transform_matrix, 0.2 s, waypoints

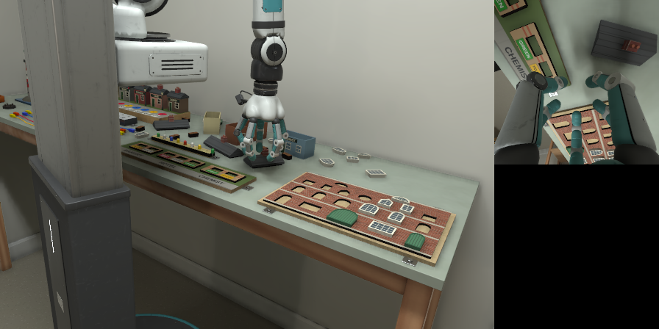R 327 -113 927, -1 0 -100, 58 -82 0, 58, tips 0 -37 147, 35 -12 147, 22 30 147, -22 30 147, -35 -11 147. Base. Camera -315 -819 1244, 61 71 -35, 77 -63 6
matrix: 0.815 0.579 -0.007 0.327 0.579 -0.815 -0.003 -0.113 -0.008 -0.001 -1.000 0.927; gripper: 0.058; thumb: 0.000 -0.037 0.147; index: 0.035 -0.012 0.147; middle: 0.022 0.030 0.147; ring: -0.022 0.030 0.147; little: -0.035 -0.011 0.147
base: 0.000 0.000 0.000

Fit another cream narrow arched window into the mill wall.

matrix: 0.808 0.589 0.001 0.339 0.589 -0.808 -0.002 -0.058 0.000 0.002 -1.000 0.927
